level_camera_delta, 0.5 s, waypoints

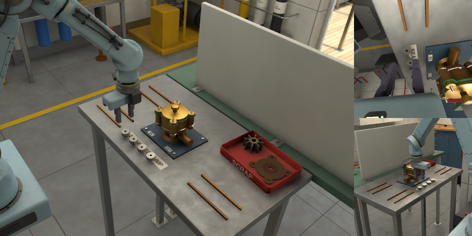R -118 637 857, 0 100 0, 74 0 67, 34. Base. Camera 717, 3 60 80, 100 -4 0

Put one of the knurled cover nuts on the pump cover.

R500545500500506500500 B500500500
